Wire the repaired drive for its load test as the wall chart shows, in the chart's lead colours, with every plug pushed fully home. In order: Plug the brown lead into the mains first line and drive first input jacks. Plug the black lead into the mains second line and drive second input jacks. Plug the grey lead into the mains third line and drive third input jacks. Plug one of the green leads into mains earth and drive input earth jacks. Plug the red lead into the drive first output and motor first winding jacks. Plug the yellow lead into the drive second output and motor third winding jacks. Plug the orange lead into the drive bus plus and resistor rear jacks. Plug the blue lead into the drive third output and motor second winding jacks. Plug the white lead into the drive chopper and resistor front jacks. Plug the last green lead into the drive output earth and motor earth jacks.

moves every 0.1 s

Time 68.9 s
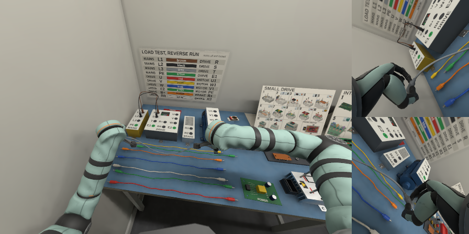C541 R546612325521597485521510597002t515528590i515549591m506538553e606570296 L434613341463593506508510401002t514471590i517451592m505462553e427617261 E493536

R460461527498504520500t502515491i503486491e479496517 L494462526504486487500e503475537
R458464528498504521500t502517490i504484489e476501516 L495464527504486487500e500472536
R457467529498506522500e473504516 L495466528504486486500e503471534
R457470531499507522500e470507515 L495468528503486485500t503490495i501510494e505470531
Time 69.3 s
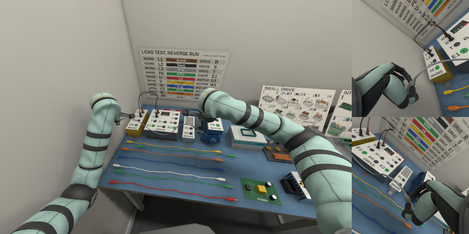C541 R524594339484597481524523594002t515528590i515549591m506538553e596568303 L433596355485599505534510406002t514471590i517451592m505462553e429605276 E493536

R456473532498507521500e466509514 L497471528502485485500t503488493i501512492e504468528
R455476533497508522500e463510512 L500474528502485484500t503486493i501514491e501467525
R454481533497510522500e461511510 L502478527502485483500t503484492i500515490e500467522
R454486534497511522500e458512508 L504482527501484482500t503483490i502517488e505469520
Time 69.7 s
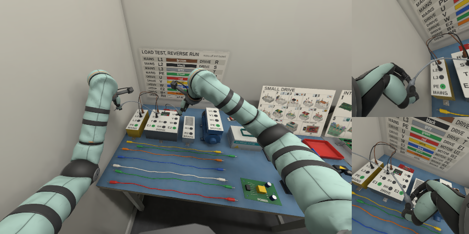C541 R503584354451585479526537589002t515528590i515549591m506538553e580571309 L434586368509599506556499417001t515471590i515452592m505462553e430591288 E493536

R453490535496512523500 L506486526501484480500t503482489e509470518
R453497536495513522500 L510492526500485479500i504517488e508472515
R453503537496514521500 L512498525501485479500t503482490e501475511
R454511537498514521500 L511507525503485478500e496484506
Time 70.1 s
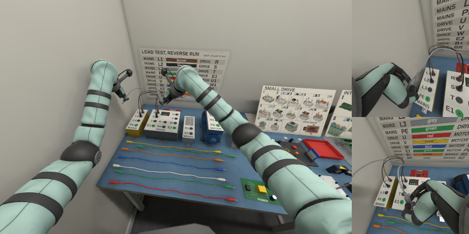C541 R484582369426566483528551581002t515528590i515549591m506538553e560574311 L438584379535593510570481431001t515471590i515452592m505462553e433578295 E493536

R459520535502513518500 L509517523507485479500e496499499
R469535530508511512500 L507534519513487481500
R480545524515508505500 L504545514519490484500
R490550516521505500500 L501551509524493488500
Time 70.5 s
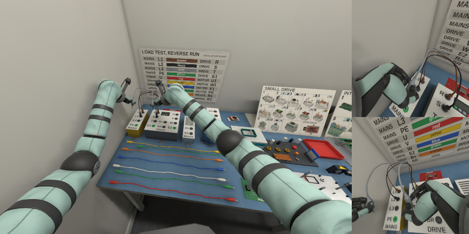C541 R469598384414551503530546584002t515528590i515549591m506538553e548579308 L442599389557573537575472440001t515470590i515452592m505462553e432586291 E493536

R497548509525503497500 L500550505526496491500
R501542504526502496500 L500544501527498493500
R502534501525502496500 L501536499526498495500
R501525499520501497500 L501526498521499496500
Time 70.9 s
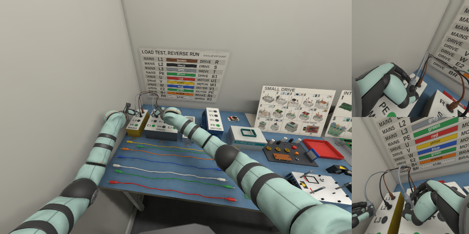C541 R468615387417550524534512593002t515528590i515549591m506538553e548592302 L442616392562548562575487435001t515470590i515452592m505462553e429604277 E493536

R500516498514500498500 L500517497515500498500
R501507498507500499500t501514492i503486491 L500508498508500499500t502484491i504516490
R501501498t500510495i502490494m500500499 Lt502487493i503513492
Rt500507496i502492495 Lt501492496i502509495m500499499
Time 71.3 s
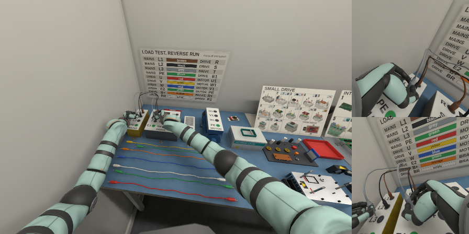C541 R468618388417549528534503594002t515528590i515549591m506538553e548596299 L442619392562541567575493434001t515471590i515452592m505462553e429608273 E493536

hold
L501498498
hold
hold
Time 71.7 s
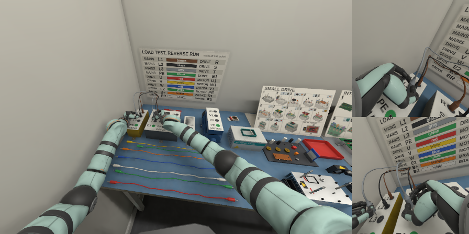C541 R468618388417549528534503594003t515528590i516549591m506538552e548596299 L442619392562541567575493434002t515471590i516451592m505462552e429608273 E493536

hold
R502498498e502497502 L502498498
Re502498502
hold
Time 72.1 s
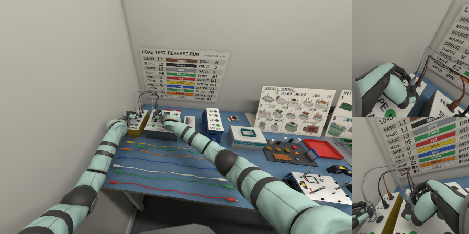C541 R468618387417549528534503594003t515528590i516549591m506538552e548595299 L443619392562541567575493434002t515471590i516451592m505462552e429608273 E493536

hold
hold
hold
R501499498
R501501499502500502500 L501501498502500501500
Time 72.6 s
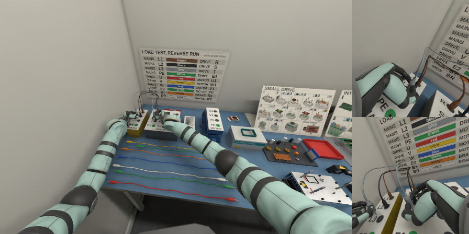C541 R469618387417548528534503594003t515528590i516549591m506538552e548595299 L443619392562541567575493434002t515471590i516451592m505462552e429608273 E493536

R501504499503500505500 L501504498504500502500
R500507498503500507500 L501507499505500503500
R500508498504500507500 L502509499506500503500
R501507499503500505500 L502508498
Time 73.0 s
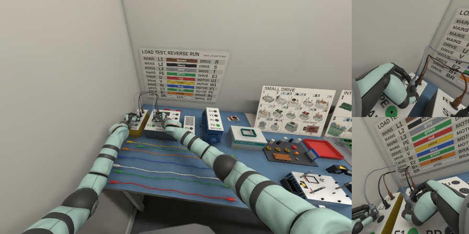C541 R468622387413539530533501594003t515528590i516549591m506538552e547599296 L443623392561538570575501434002t515471590i516451592m505462552e430610272 E493536

R501506498 L501505498502500501500
R501504498 L500504498
R501503499 L500503499
R501501499 L501501499
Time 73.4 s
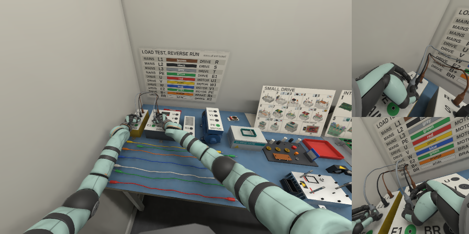C541 R468624387413538531533501594003t515528590i517549591m506538552e546600296 L443625392561537570575502434002t516471590i516451592m505462552e430610272 E493536

R500500499 L501501499
R500500499t501509496i501491495m500500501 Lt500490495i501511494m500501501
Rt501511495i501489493 Lt500488494i501512492
Rt501513494i501487492 L500499499t500486493i502514491
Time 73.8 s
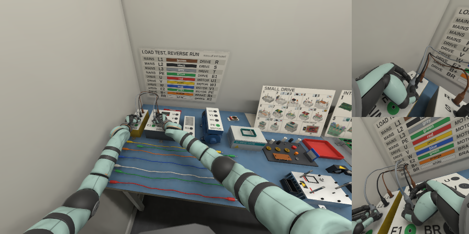C541 R468624387413538531533501594002t515528590i518548591m506538553e545600296 L443626392561538570575502434002t515471590i517452592m505462553e430610272 E493536

Rt501515493i501486491 Lt501484492i502515490
Rt501517491i501485490 Lt502483491i501516489
Rt502517490i502484488 Lt502482490i502517488
Lt502486492i502514491
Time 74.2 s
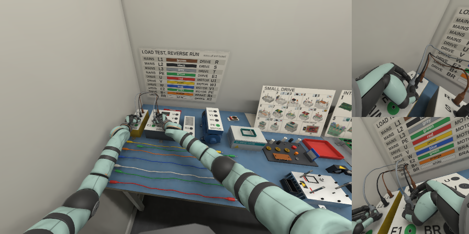C541 R468624388413538531533501594002t514528590i516549591m506538553e545600296 L443626392561538570575502434001t515471590i516452591m505462553e430610272 E493536

Lt501489495i502511494m500499499
Lt501488494i502512493
Lt501486493i503514492
Lt501484492i503515490
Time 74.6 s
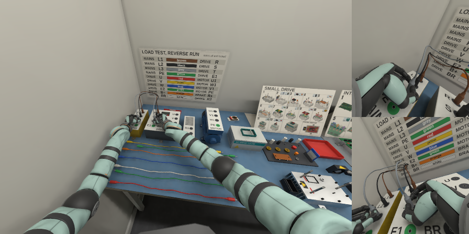C541 R468624387413538531533501594002t514528590i516549591m506538553e545600295 L443626392561538570575502434002t515471590i516452592m505462552e430610271 E493536

Lt501488494i502512493
Lt500492496i501509495
Rt503520487i504481485 Lt501488494i502512493m500501501
R501499499499500497500t504522486i505480484 L500499499t502485492i504515490
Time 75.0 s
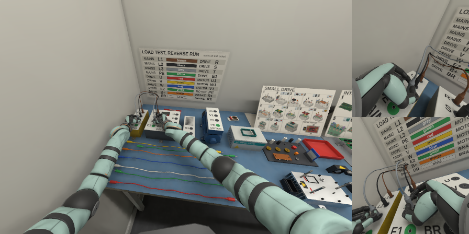C541 R468624387413538531533501594002t514528590i516549591m506538553e545600295 L443626392561538570575502434002t515471590i515452592m505462552e430610271 E493536

R501499499498500493500 L500500499499500500500t502482490i504517488
R501498498497500490500t503519488i504482486 L500500500498500501500t503480488i504519486
R501498498496500489500t503517490i504484488 L500500500498500501500t503478486i505521484
R502499498495500489500t503519488i504482486e499486510 L500501499498500501500t503478485
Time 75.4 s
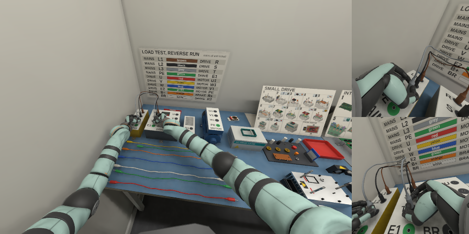C541 R468625387419551529534500594002t515529590i515549591m506538553e546597298 L443626392560540569575501434001t515471590i515452592m505462553e430609272 E493536

R502501498496500491500t503521487i505480484 L500503499
R501504499498500494500 L500506499499500500500
R501508500 L500509499
R502510500 L499511500
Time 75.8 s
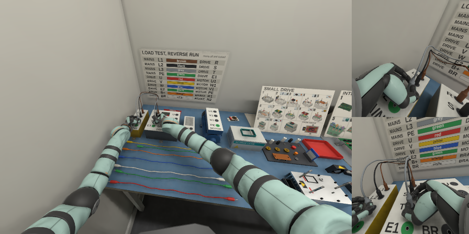C541 R468627388424559527533500594002t516529590i516549592m506538553e544593301 L443628393560540569575501434001t516471589i516452591m505462553e430609274 E493536

R502511500 L499512501
R502511500 L499513501
R502512501 L499513501
L498513501
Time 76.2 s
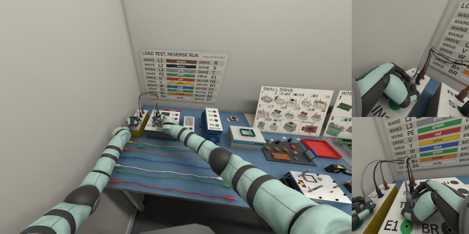C541 R468628390423558527533500594001t518530589i516549592m506538553e542593302 L443630394560540569575501434000t519470588i516452591m505462553e430608276 E493536

R502509501t500514492i503485490 L498510501t500486493i503515491
R502503500t499503498i500496498 L499503500t499497499i501504498
R502498499t499499500i500501500 L499498499t499501500i500499500
R502497499t499498500i500501500 L500498499t499501500
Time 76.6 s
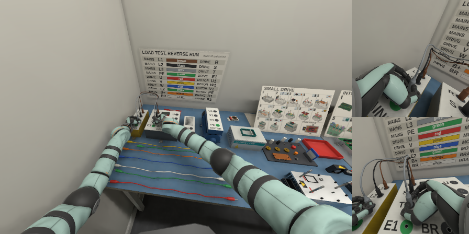C541 R468628388424559527534501594003t517528589i515550592m506538553e544594300 L443629392560541569575500434003t519473589i516451592m505462553e431609273 E493536

Rt499498501i500502500 Lt499501500i500498500
Rt500498500i500503500 Lt499502500i500497500
Rt499496502i499505500m500499502 Lt498505501i499493500m500501502
Rt498495501m500499506 Lt496506501m500500505
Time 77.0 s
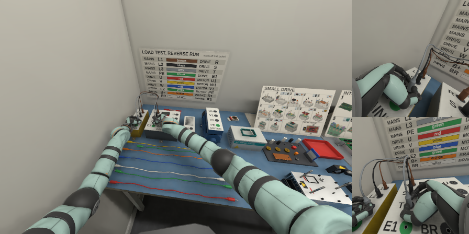C541 R469628387424559527534501594007t517525590i515553592m506537553e545594300 L443629392560541569575500434007t518475589i516448592m505463553e431609272 E493536

Rt498497501m500499507 Lt496504501i499496500m500500505
Rm500499506 Lt497500501m500500505
Rt499501500m500500504 Lm500500505
Lt500498500
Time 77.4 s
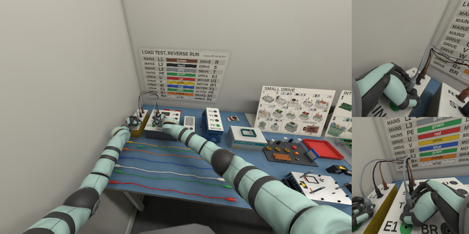C541 R469628387424559527534501594011t515523591i514556592m506536561e545594299 L443629392560541569575500434012t514478591i515444592m505463560e431609272 E493536

Rm500501502 L501498499m500500503
hold
hold
R510491489 L494494484502499501500
R520483479500500499500e534516495 L490489468505497503500e495524468
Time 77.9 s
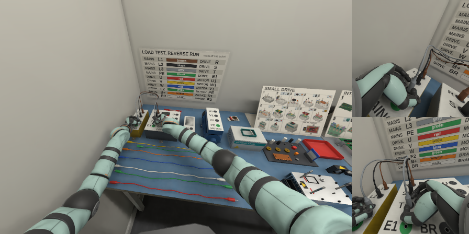C541 R469627387424559527534501594011t515523591i514556592m506537562e548596298 L443629391560541569575501434011t515477590i515444592m505463562e430612269 E493536

R527482469501499496500e542517492 L495486459507495508500
R530484463500497493500 L502486458507493514500
R536486466499495489500 L506485466505492521500e521518470
R542488472498494485500 L509483476502492525500e508509483
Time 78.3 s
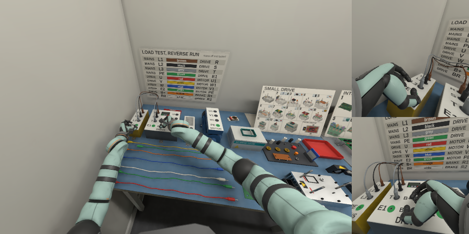C541 R481620374428565525531498595011t515523591i514556592m506537562e567602295 L440624375547543577579519441011t515477590i515444592m505463562e436622253 E493536

R543489476497494484500 L511482483499493526500e498503492
R543488478497494483500 L511483486498494527500e491499499
R544489479497494483500 L510484487497494527500e484496504
R544490479497494482500 L510485488496495526500e480493509
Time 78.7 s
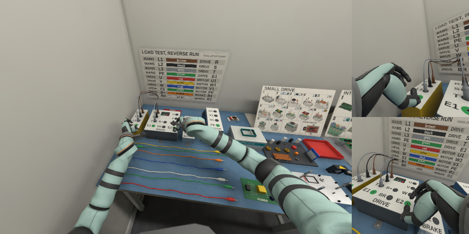C541 R500616363444581517522494597011t515523591i514556592m506537562e584598294 L444617367518558579571549449011t515477590i515444592m505463562e432623251 E493536

R547492479497494481500 L510487488494497526500e483492511
R549495479496495480500 L509491489491499525500e491494509
R550498479495496479500 L507495490488501524500e495496508
R550501479495497478500 L505499490485503522500e496496508
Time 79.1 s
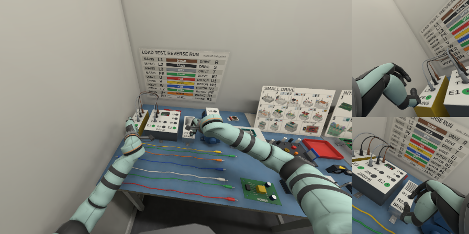C541 R525615353472596509512494599011t515523591i514556592m506537562e599590291 L447613362487569571546568442011t515477590i515444592m505463562e427620255 E493536

R549504480496498478500 L503502491482505520500e496495508
R548507481496498479500 L502505492481506518500e496494509
R547509482496499479500 L500509493479507516500
R545511484496500479500 L500512494478507514500
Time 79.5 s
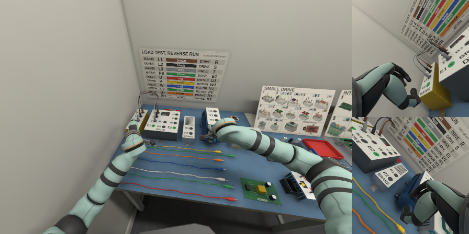C541 R547618345503600504508496600011t515523591i514556592m506537562e611583286 L448616358471581551521557421011t515477590i515444592m505463562e425618259 E493536

R543514485496501480500 L499514495477507513500
R543516486496501481500 L499516495477508513500
R542519487497501481500 L500520495477508512500
R541522488497501481500 L500523495477508512500e503492513
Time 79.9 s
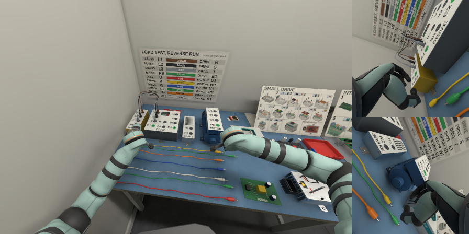C541 R567626339531595499508499600011t515523591i514556592m506537562e617580280 L447625355458587525502529404011t515477590i515444592m505463562e427616263 E493536

R536525492497500484500 L501527495479508510500
R530527496498500487500 L501529496483507507500
R520524499500500491500 L502526497489505503500
R510518501500500495500e498505500 L502520497493504500500
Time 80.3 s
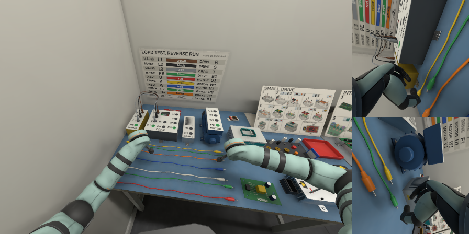C541 R581637337549587496508500600011t515523591i514556592m506537562e619582275 L447637353449586508490503401011t515477590i515444592m505463562e428614266 E493536

R503509501 L501510498
L500502499
R499499499
hold
hold
